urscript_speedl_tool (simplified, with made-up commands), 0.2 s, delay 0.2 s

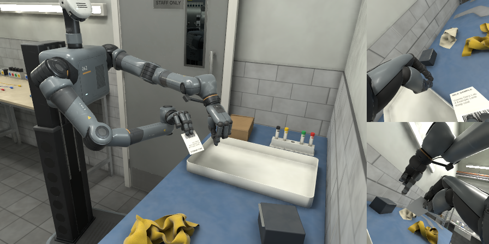R 31 441 956, 35 49 -80, 10 -87 -48, 0, tips 17 40 123, 24 53 125, 6 53 125, -14 43 56. L 133 442 887, 2 100 -7, -52 7 85, 0, tips 16 -39 123, 24 -50 124, 6 -44 68, -13 -41 61. Base. Camera 639, 1 38 92, 100 -2 0

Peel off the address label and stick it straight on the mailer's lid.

right: speedl(in_tool([0.003, -0.001, 0.001, 0.00, 0.00, 0.00]), a=5)
right: rq_move(255)
right: set_thumb([0.000, 0.000, 0.000])
right: set_index([0.000, 0.000, 0.000])
right: set_middle([0.000, 0.000, 0.000])
right: set_ring([0.000, 0.000, 0.000])
left: speedl(in_tool([-0.009, 0.004, 0.000, 0.00, 0.00, 0.00]), a=5)
left: rq_move(255)
left: set_thumb([0.000, 0.000, 0.000])
left: set_index([0.000, 0.000, 0.000])
left: set_middle([0.000, 0.000, 0.000])
left: set_ring([0.000, 0.000, 0.000])
set_base([0.022, 0.001, 0.38])
